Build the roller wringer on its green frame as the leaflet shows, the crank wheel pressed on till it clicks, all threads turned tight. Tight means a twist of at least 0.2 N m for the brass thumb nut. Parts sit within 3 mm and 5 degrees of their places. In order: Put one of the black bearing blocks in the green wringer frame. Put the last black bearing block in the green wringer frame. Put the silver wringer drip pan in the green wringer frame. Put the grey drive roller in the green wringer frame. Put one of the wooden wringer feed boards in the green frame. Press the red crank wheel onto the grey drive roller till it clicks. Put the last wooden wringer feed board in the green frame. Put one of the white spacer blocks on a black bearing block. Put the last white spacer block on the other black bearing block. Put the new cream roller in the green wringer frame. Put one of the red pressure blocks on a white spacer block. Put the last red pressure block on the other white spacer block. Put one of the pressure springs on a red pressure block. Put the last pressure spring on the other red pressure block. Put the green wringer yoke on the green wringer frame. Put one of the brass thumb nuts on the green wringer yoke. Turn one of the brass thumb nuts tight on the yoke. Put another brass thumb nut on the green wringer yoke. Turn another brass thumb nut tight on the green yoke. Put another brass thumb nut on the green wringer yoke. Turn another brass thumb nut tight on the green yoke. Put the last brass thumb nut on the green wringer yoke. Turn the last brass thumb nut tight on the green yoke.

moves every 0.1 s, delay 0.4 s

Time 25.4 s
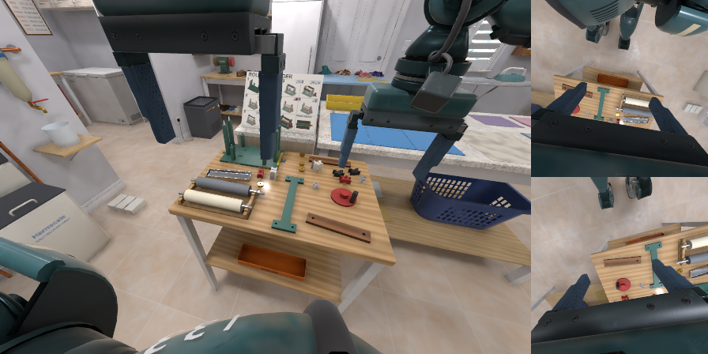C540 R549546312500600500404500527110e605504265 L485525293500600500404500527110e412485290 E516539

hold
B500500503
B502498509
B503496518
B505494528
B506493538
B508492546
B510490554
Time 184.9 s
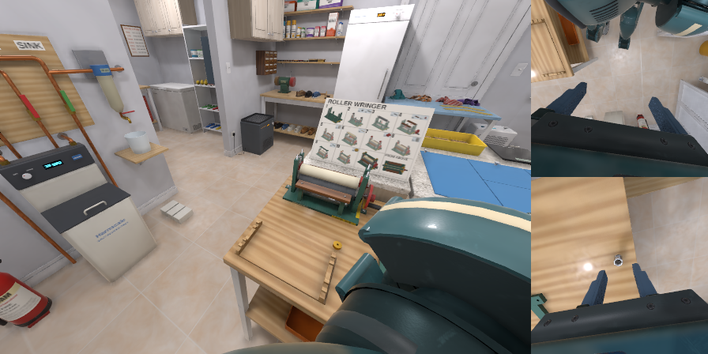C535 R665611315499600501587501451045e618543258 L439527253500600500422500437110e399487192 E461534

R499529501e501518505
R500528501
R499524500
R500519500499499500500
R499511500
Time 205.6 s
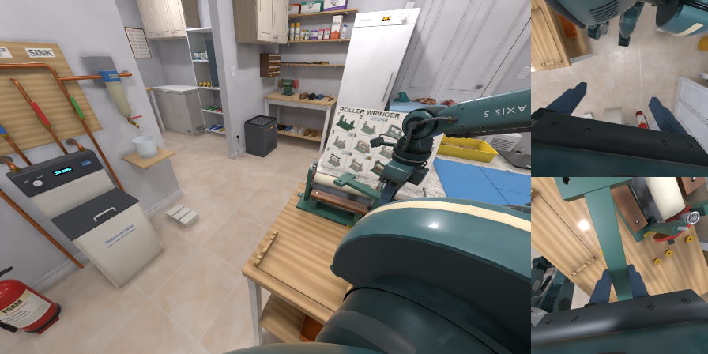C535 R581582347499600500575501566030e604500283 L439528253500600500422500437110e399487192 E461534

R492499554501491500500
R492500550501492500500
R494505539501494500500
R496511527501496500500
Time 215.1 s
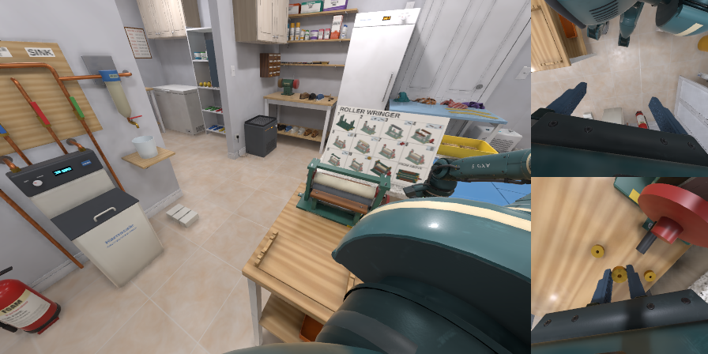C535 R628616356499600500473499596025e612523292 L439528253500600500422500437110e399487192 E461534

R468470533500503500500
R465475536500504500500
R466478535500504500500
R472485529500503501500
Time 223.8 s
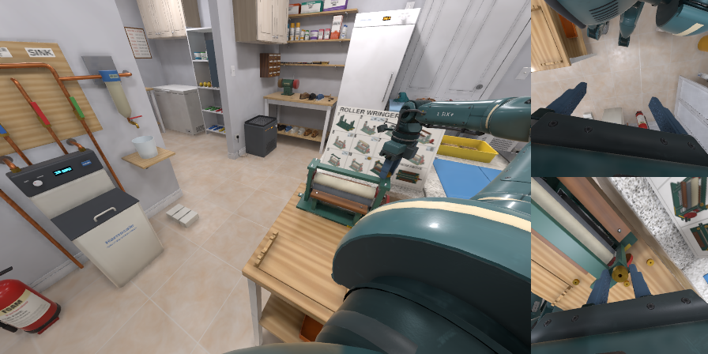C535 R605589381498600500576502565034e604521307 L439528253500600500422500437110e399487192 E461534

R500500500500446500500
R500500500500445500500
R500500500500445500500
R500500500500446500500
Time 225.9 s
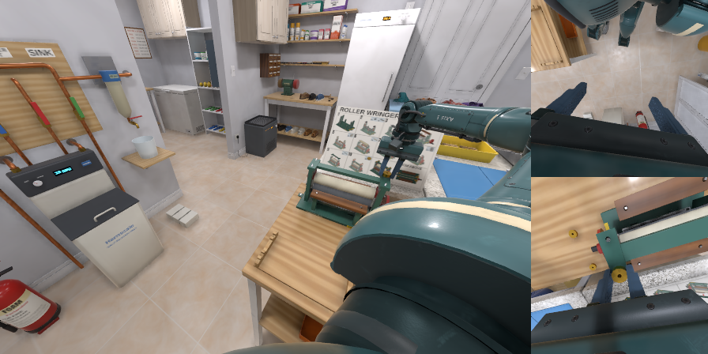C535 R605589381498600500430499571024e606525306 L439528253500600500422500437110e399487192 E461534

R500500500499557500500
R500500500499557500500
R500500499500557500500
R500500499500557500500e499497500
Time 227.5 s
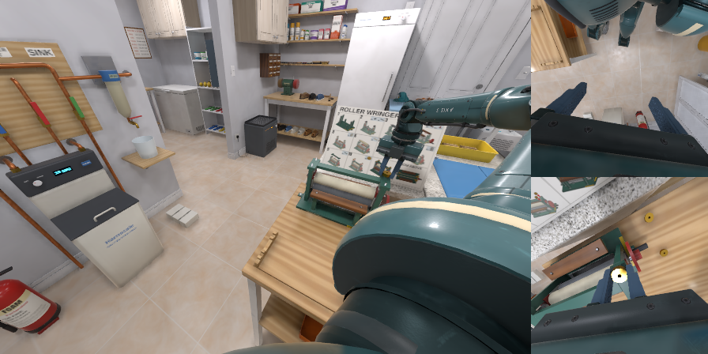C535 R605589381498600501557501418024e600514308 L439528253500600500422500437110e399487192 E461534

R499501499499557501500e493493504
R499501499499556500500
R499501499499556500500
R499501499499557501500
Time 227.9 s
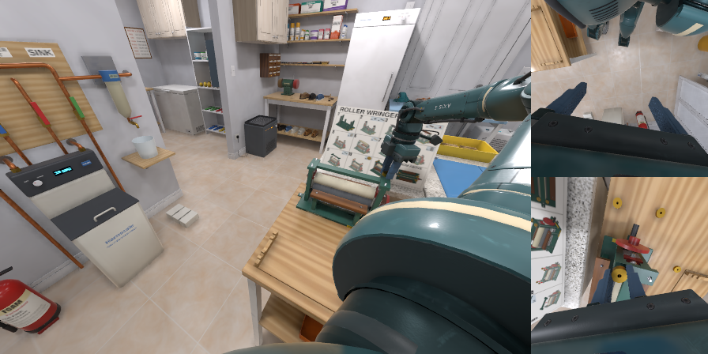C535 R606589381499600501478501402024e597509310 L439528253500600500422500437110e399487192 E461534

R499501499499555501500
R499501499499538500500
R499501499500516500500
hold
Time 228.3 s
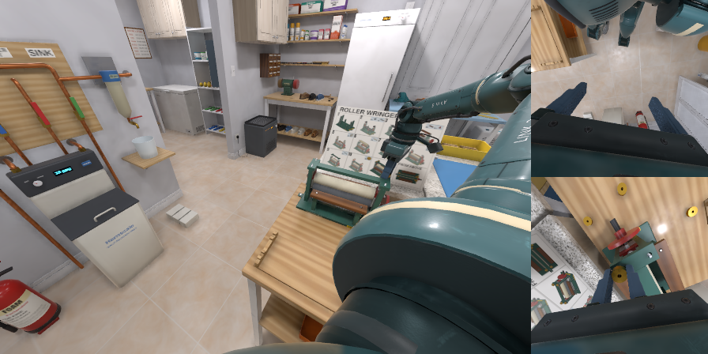C535 R606589381499600501413500450024e592506312 L439528253500600500422500437110e399487192 E461534

hold
R500500500500500500500
hold
hold
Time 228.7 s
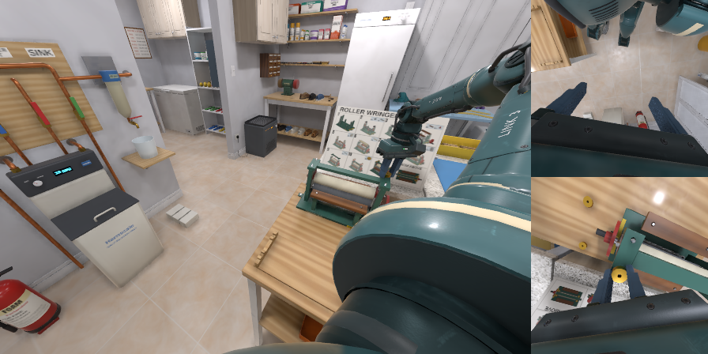C535 R606589381499600501400499493024e590504314 L439528253500600500422500437110e399487192 E461534

hold
R500500500500500500510
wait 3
R500500500500499500500
R500500500500485500500
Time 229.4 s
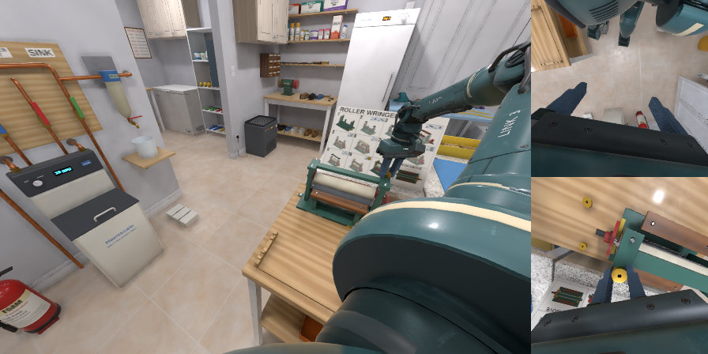C535 R606589381499600501400499493031e590504314 L439528253500600500422500437110e399487192 E461534

R499500500500463500500
R499501500500448500500
R500501500500444500500
R500500500500444500500
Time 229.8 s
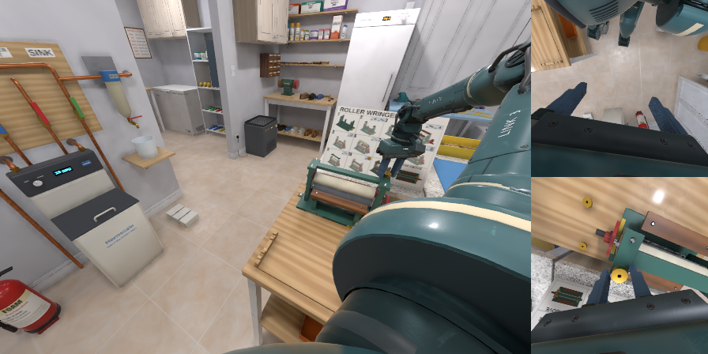C535 R606589381499600501401499485034e590504313 L439528253500600500422500437110e399487192 E461534

R500499500500444500500
R500500500500443500500
R500500500500444500500
R500500500500444500500
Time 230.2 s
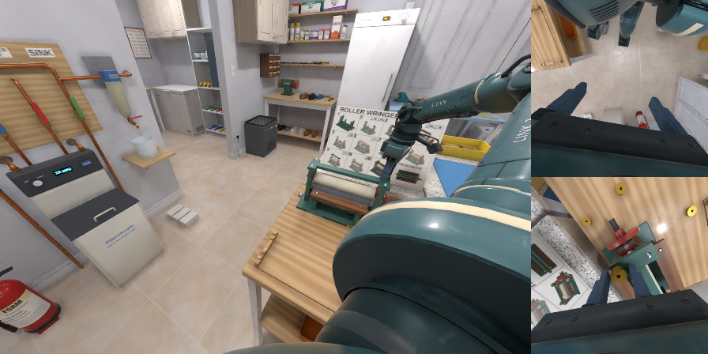C535 R605589381499600501440500420034e595508311 L439528253500600500422500437110e399487192 E461534

R500500500501444500500
R500500500501443500500
R500500500500443500500
R501500500500444499500
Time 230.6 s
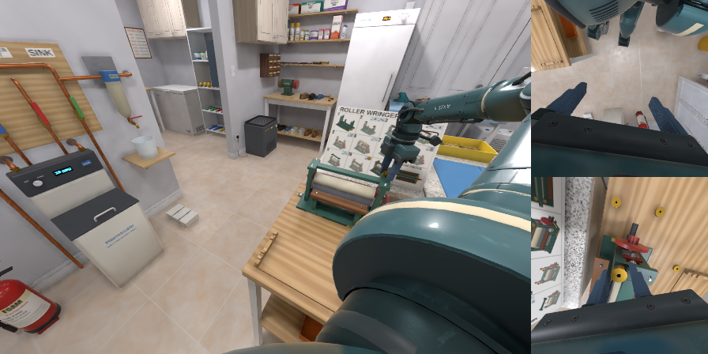C535 R605589381498600500518501402034e599512309 L439528253500600500422500437110e399487192 E461534

R500500500500444500500
R500500500500443500500
R500500500501443500500
R500501500500444500500
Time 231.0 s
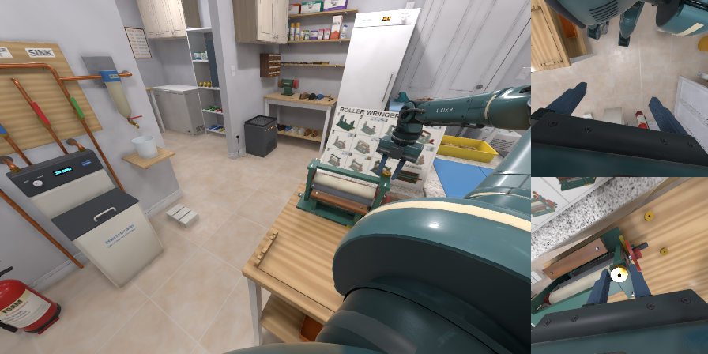C535 R605589381498600500584502446034e602516308 L439528253500600500422500437110e399487192 E461534

R500500500500444500500e505510498
R500500500500444500500
R500500500500443500500
R500500500500444500500
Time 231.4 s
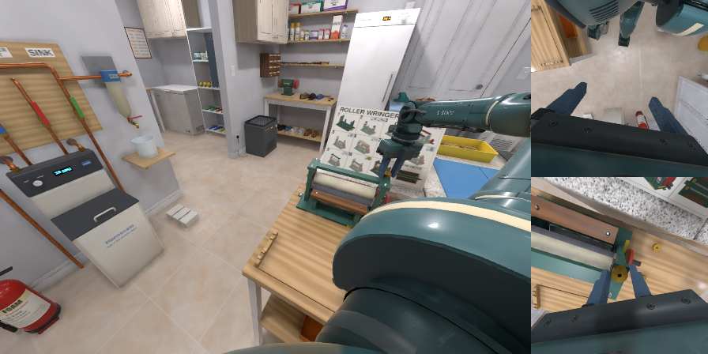C535 R605589380498600500596502526034e603519307 L439528253500600500422500437110e399487192 E461534

R500500500501444500500
R500500500501444500500
R501500500500444500500
R500500500500444500500
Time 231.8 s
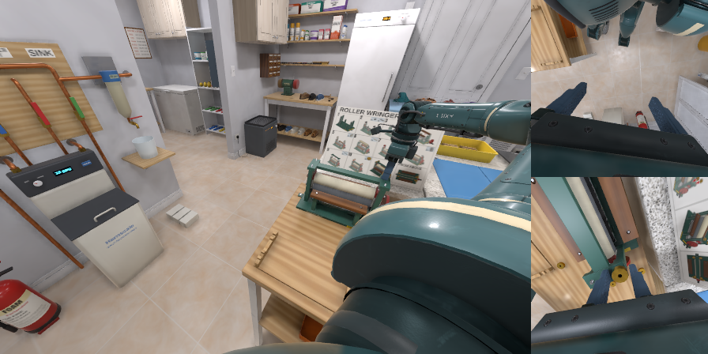C535 R605589381498600499546501589034e605522307 L439528253500600500422500437110e399487192 E461534

R500500500500443500500
R500500500500443499500
R500500500500444500500
R500500500500458500500
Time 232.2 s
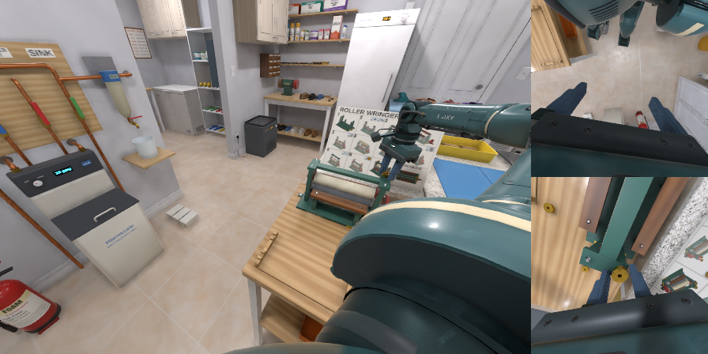C535 R605589381498600500467499594034e606524306 L439528253500600500422500437110e399487192 E461534

R500500500500481500500e501503499
R500500500
R500500500500500500500
R500500500500500500486
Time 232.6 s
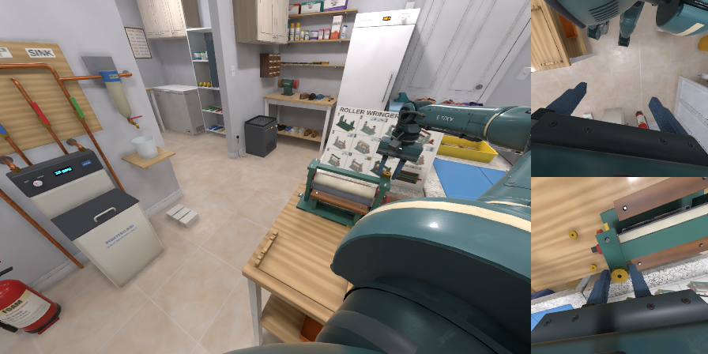C535 R605589381498600500411499546034e606525306 L439528253500600500422500437110e399487192 E461534

hold
R500500500
hold
hold
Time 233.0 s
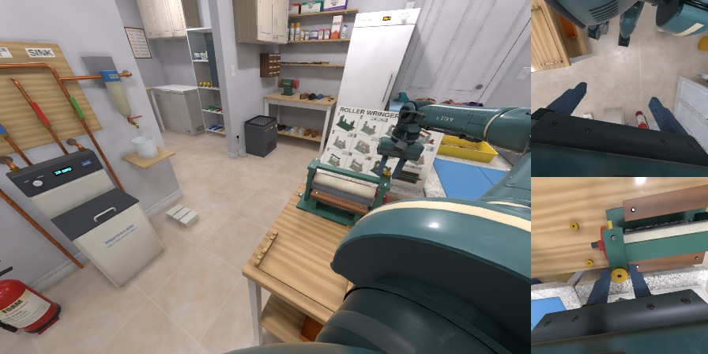C535 R605589381499600500409499542034e606526306 L439528253500600500422500437110e399487192 E461534

R500500500500514500492
R500500500500537500500
R500500500500552500500
R500500500500556500500
R500500500500556500500
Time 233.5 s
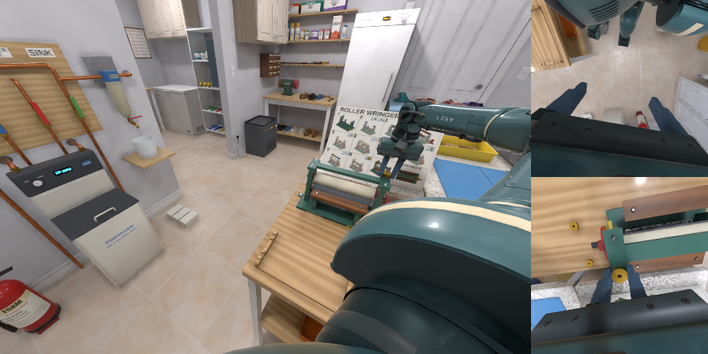C535 R605589381499600500410499544026e606526306 L439528253500600500422500437110e399487192 E461534

R500500500500556500500e500500500
R500500500500556500500
R500500500500557500500
R500500499500558500500
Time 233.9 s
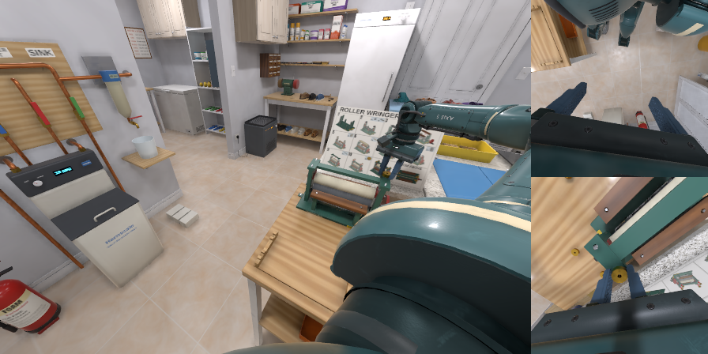C535 R605589381499600500463500593026e605523306 L439528253500600500422500437110e399487192 E461534

R500500499500557501500
R500500499500557501500
R500500499499557500500
R500500499499557500500
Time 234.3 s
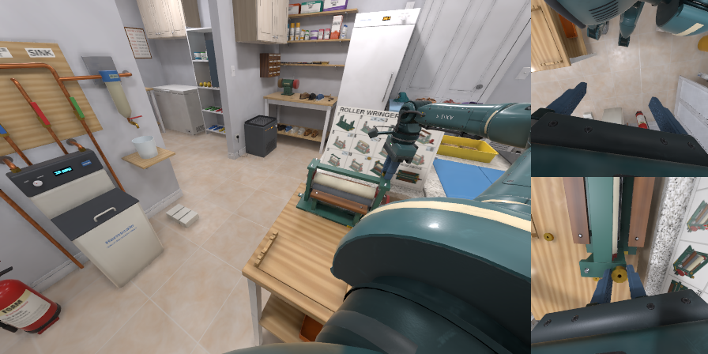C535 R605589381499600500543501590026e605522307 L439528253500600500422500437110e399487192 E461534

R500500499499557500500
R499500499499557501500
R499500499500556501500
R499500499500556500500
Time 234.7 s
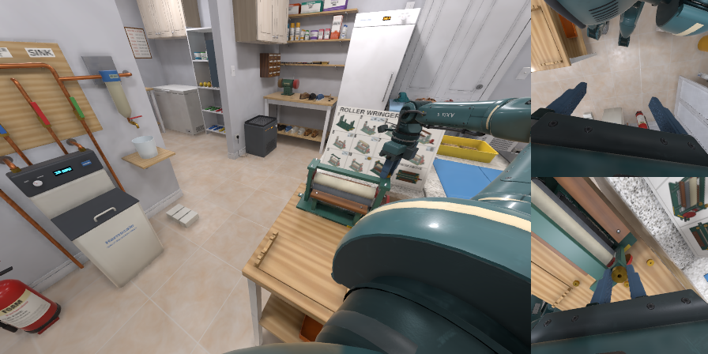C535 R605589381498600500596502529026e604519307 L439528253500600500422500437110e399487192 E461534

R499500499499557500500
R499500499499557501500
R499500499500557501500
R499500499500557500500
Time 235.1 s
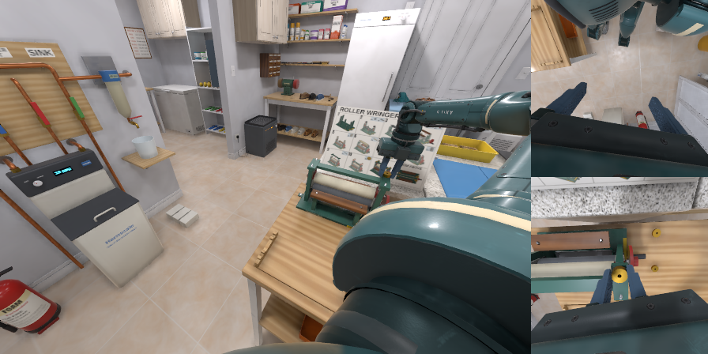C535 R605589381498600501586502449026e602516308 L439528253500600500422500437110e399487192 E461534

R499500499499557500500e494493503
R499501499499557501500
R499501499500556501500
R499501499500556500500
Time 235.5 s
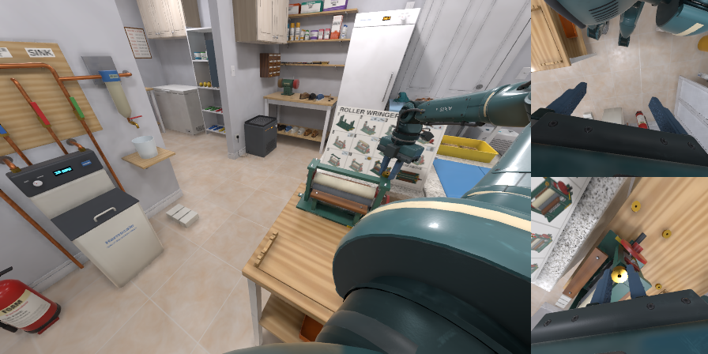C535 R606589381499600501521501402026e599512309 L439528253500600500422500437110e399487192 E461534

R499501499499557500500
R499501499499557500500
R499501499499557500500
R499501499499542501500
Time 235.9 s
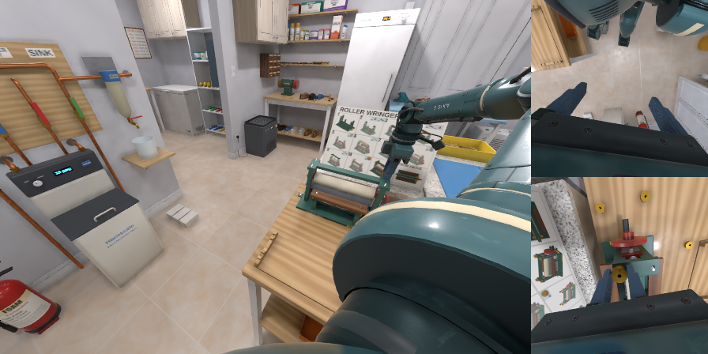C535 R606589381499600501442500418026e595508311 L439528253500600500422500437110e399487192 E461534

R499501499500520501500
R499501499500505500500
hold
hold
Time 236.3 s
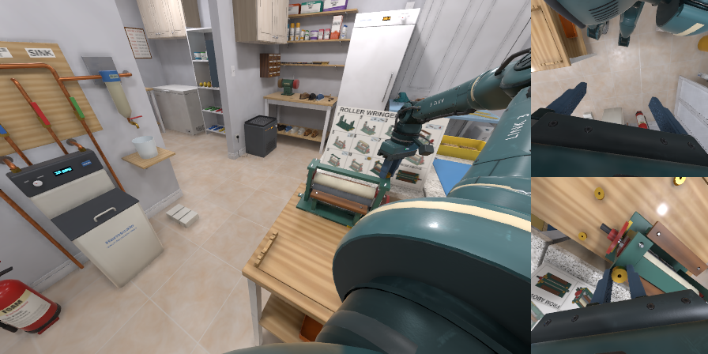C535 R606589381499600500401499486026e590504314 L439528253500600500422500437110e399487192 E461534

R500500500500500500500
hold
hold
hold
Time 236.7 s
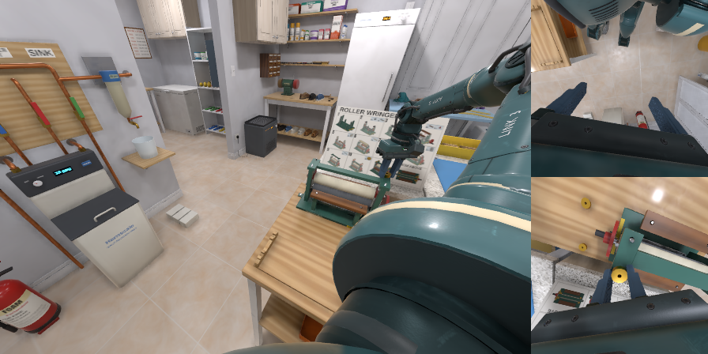C535 R606589381499600501400499496026e590504314 L439528253500600500422500437110e399487192 E461534

hold
R500500500500500500510
R500500500500500500508
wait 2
R500500500500489500500
R499500500500467500500
R499501500500450500500
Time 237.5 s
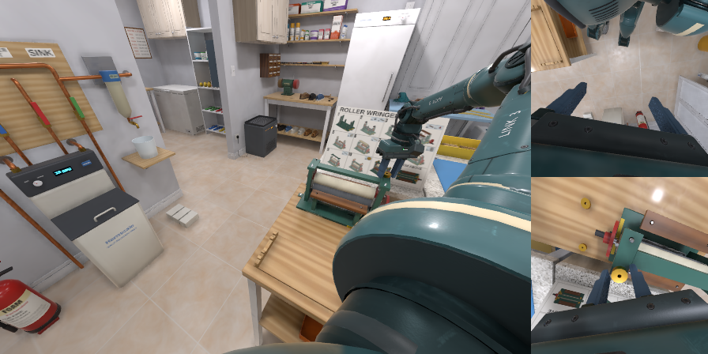C535 R606589381499600501400499496034e590504314 L439528253500600500422500437110e399487192 E461534

R500501500500444500500
R500500500500444500500
R500499500500444500500
R500500500500444500500
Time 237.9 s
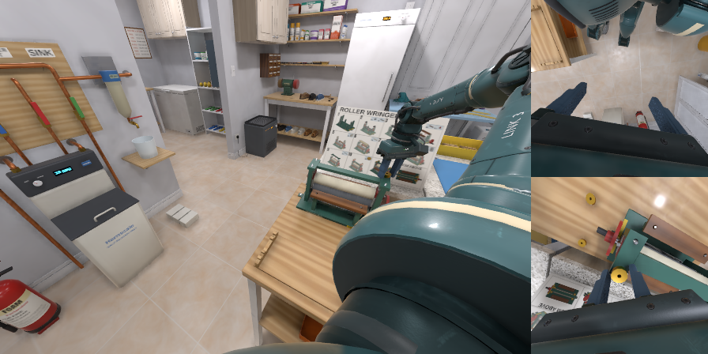C535 R605589381499600501406499465034e593506312 L439528253500600500422500437110e399487192 E461534

R500500500500443500500
R500500500500444500500
R500500500501443500500
R500500500501443500500
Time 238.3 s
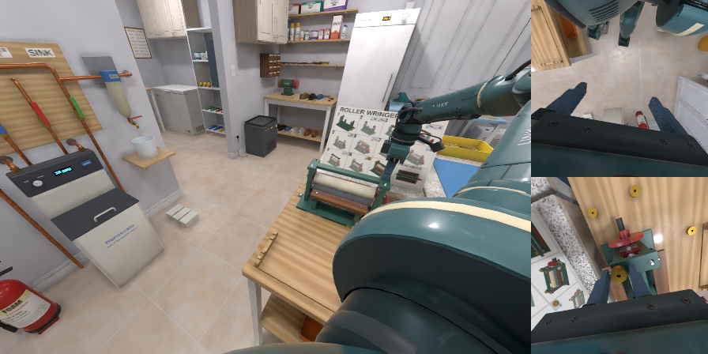C535 R605589381498600500462500408034e597510310 L439528253500600500422500437110e399487192 E461534

R500500500500443500500
R501500500500444499500
R500501500500444500500
R500500500500443500500
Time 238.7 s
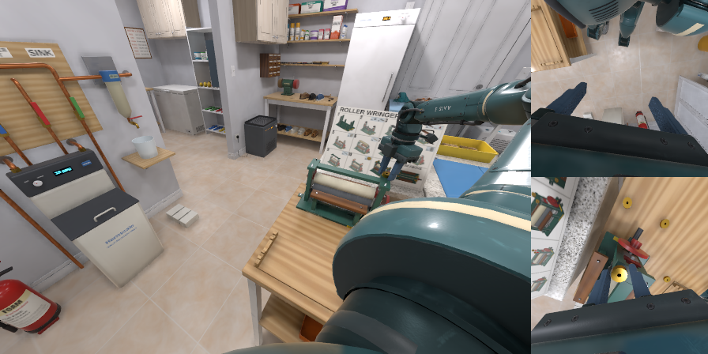C535 R605589381498600501543501409034e600514308 L439528253500600500422500437110e399487192 E461534

R500500500501444500500e507511496
R500500500501443500500
R500500500500444500500
R501500500500444499500
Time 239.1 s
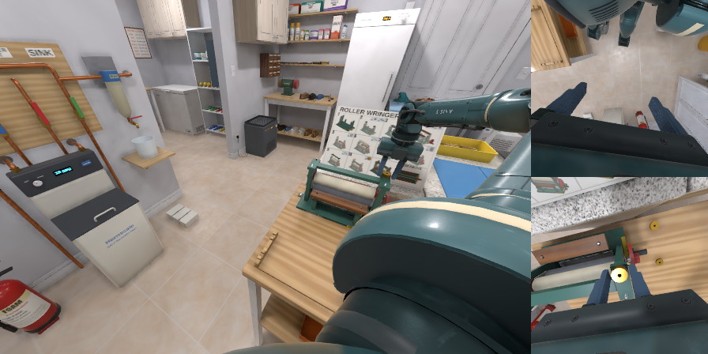C535 R605589380498600500595502470034e603518308 L439528253500600500422500437110e399487192 E461534

R500500500500443500500
R500500500500443500500
R500500500500443500500
R500500500500443500500
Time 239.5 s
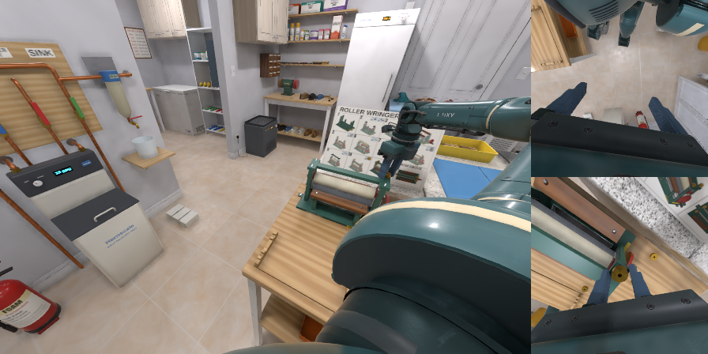C535 R605589381498600500587502550034e604521307 L439528253500600500422500437110e399487192 E461534

R500500500500443500500
R500500500500443500500
R500500500500443500500
R500500500500443500500
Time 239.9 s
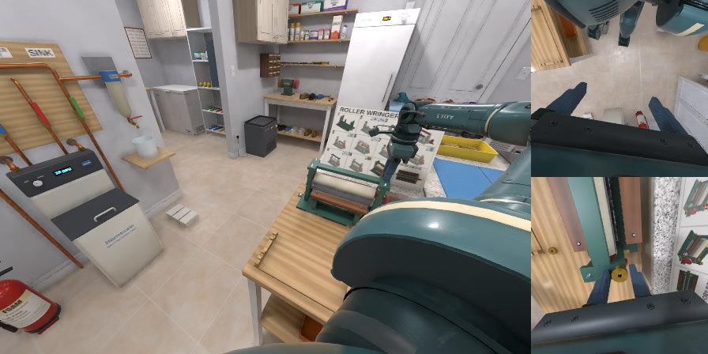C535 R605589381498600500522501598034e605523306 L439528253500600500422500437110e399487192 E461534

R500500500500444500500
R500500500500454500500
R500500500500476500500
R500500500500493500500
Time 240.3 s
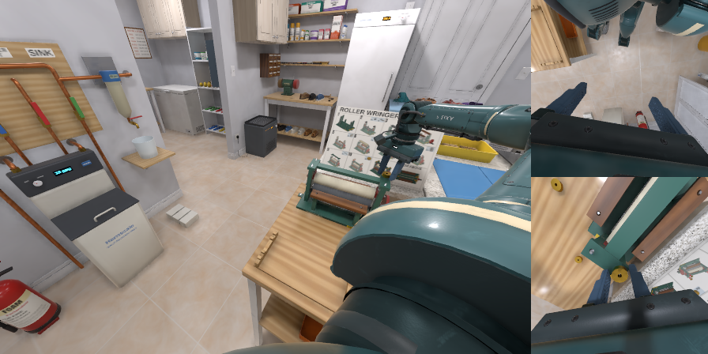C535 R605589381498600500442499582034e606525306 L439528253500600500422500437110e399487192 E461534

hold
hold
R500500500500500500487
hold
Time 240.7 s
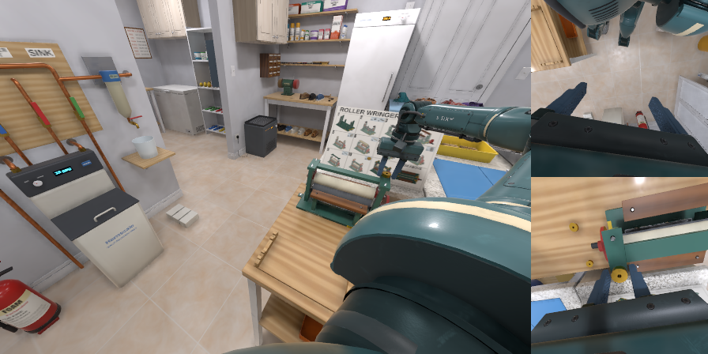C535 R605589381498600500409499542034e606525306 L439528253500600500422500437110e399487192 E461534

hold
hold
hold
R500500500500501500492
R500500500500511500500
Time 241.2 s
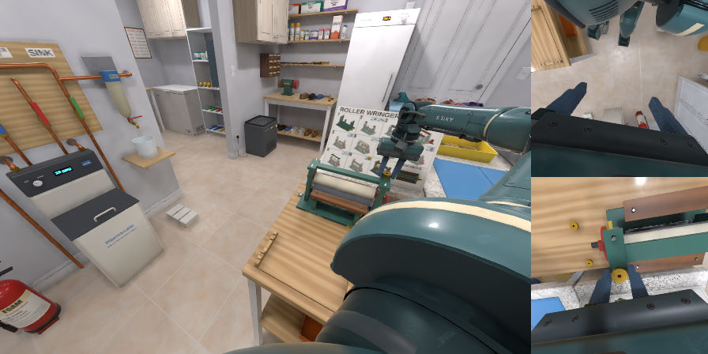C535 R605589381498600500409499542026e606525306 L439528253500600500422500437110e399487192 E461534

R500500500500532500500e501502498
R500500500500549500500
R500500500500555500500
R500500500500557500500
R500500500500557500500
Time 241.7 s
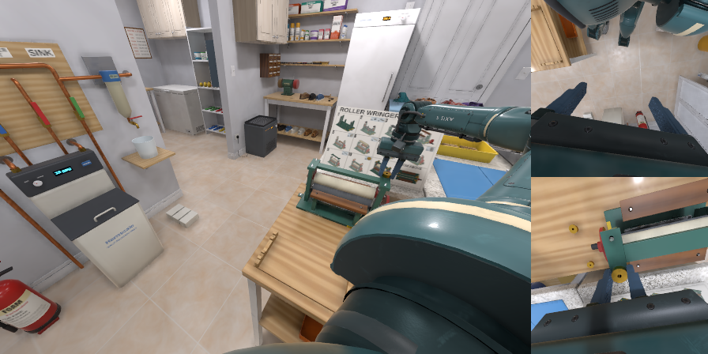C535 R605589381498600500420499560025e606526306 L439528253500600500422500437110e399487192 E461534

R500500500500557500500
R500500500500557500500
R500500499500557500500
R500500499499557500500
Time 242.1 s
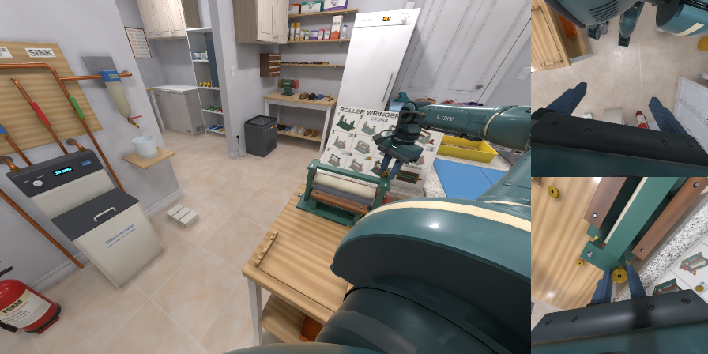C535 R605589381498600500488500599025e606524306 L439528253500600500422500437110e399487192 E461534

R500500499499556501500
R500500499500556501500
R500500499500557500500
R500500499499557500500
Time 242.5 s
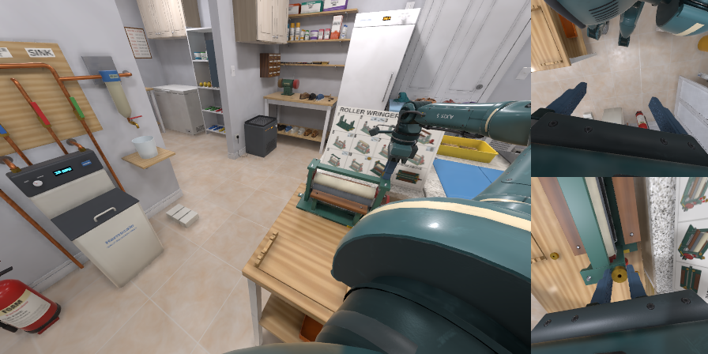C535 R605589381498600500566501575025e605522307 L439528253500600500422500437110e399487192 E461534

R500500499499557500500e497496502
R499500499499557500500
R499500499500557500500
R499501499500557501500
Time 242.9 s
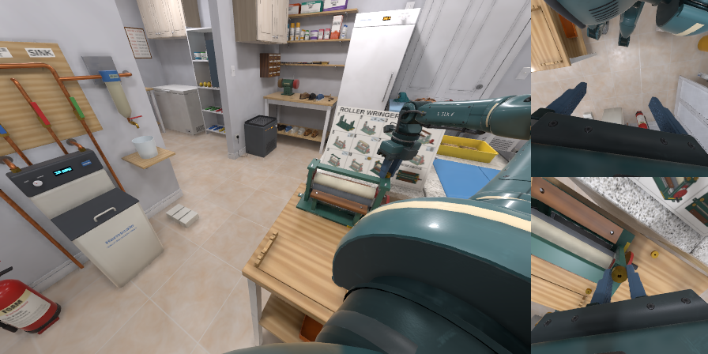C535 R605589381498600501600502503025e603518307 L439528253500600500422500437110e399487192 E461534

R499501499499556501500
R499501499499556501500
R499501499499557500500
R499501499499557500500
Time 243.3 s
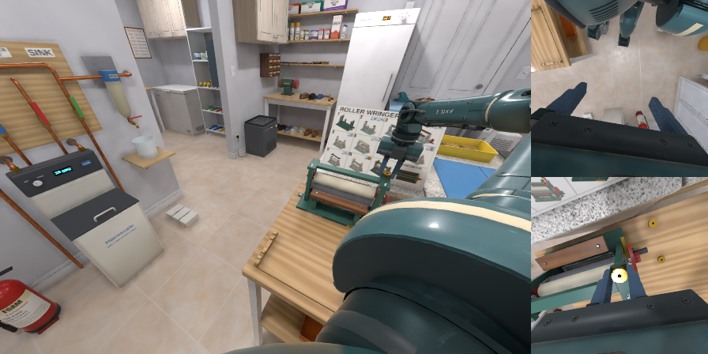C535 R606589381499600501569502428025e601515308 L439528253500600500422500437110e399487192 E461534

R499501499499557500500
R499501499499556500500
R499501499499556500500e493493504
R499501499500557501500
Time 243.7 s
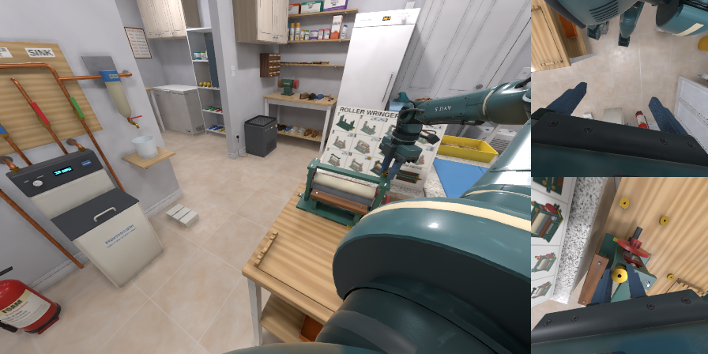C535 R606589381499600501494501400025e598511309 L439528253500600500422500437110e399487192 E461534

R499501499500557501500
R499501499499556500500
R499501499499546500500e486491509
R499501499499525500500
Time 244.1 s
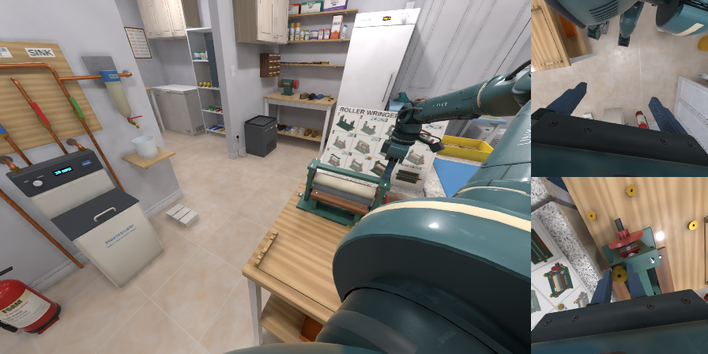C535 R606589381499600501422500437025e595508311 L439528253500600500422500437110e399487192 E461534

hold
hold
R499501499500499501510
R499501499500499501508
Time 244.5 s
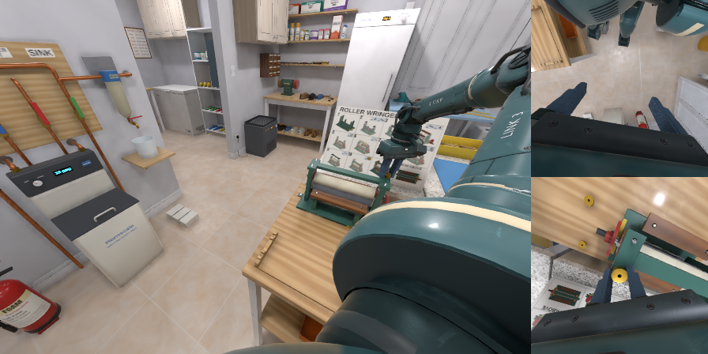C535 R606589381499600500400499494025e590504314 L439528253500600500422500437110e399487192 E461534

hold
hold
R500500501500497500500
R500500501500480500500
